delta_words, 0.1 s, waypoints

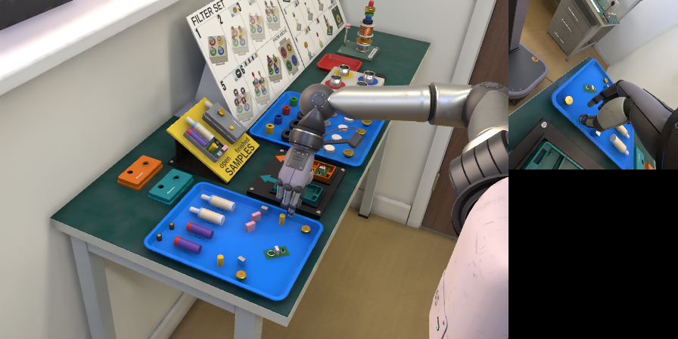R 114 649 753, -1 100 0, -43 -1 -90, 10, tips 13 23 104, 12 55 106, 6 37 62, -8 34 55. Base. Camera 697, 3 60 80, 100 -6 0

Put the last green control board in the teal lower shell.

R left 23 near 50 ccw 29 open 1t500500500i500501500m500500500r500500500 B500501500
